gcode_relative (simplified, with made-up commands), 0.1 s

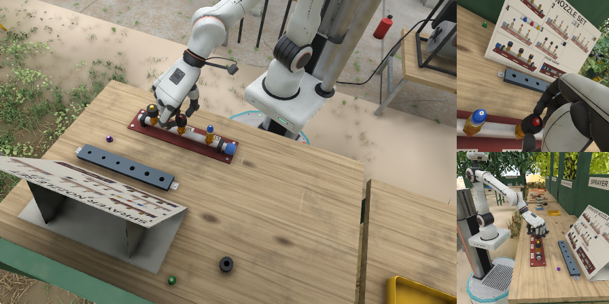R 575 -90 87, -1 -1 -100, 100 -6 -1, 23, tips 24 35 155, 24 97 157, 9 62 105, -14 57 94, -30 55 85. Camera 946 340 767, -47 -29 -83, -64 76 9

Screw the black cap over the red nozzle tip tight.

G91 G1 X0.5 Y0.5 Z0.1 A0.1 B0.0 C4.7 S23.0
